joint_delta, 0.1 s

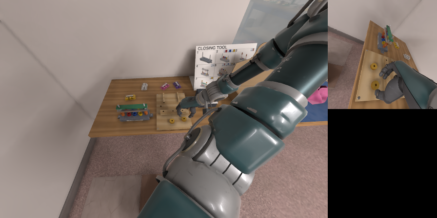R joints 21 132 -84 129 42 14 39, 209 -453 65, 0 -1 -100, 97 26 -1, 38, tips 15 20 124, 24 74 125, 6 73 125, -10 40 65, -21 39 59. Torso joints 628. Base. Head -54 50. Camera 79 -92 570, 39 -50 -77, -80 -59 -2

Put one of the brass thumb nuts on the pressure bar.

R506492495497500496496499t500500500i500501500m500500500r500501500l500500500 B500500500
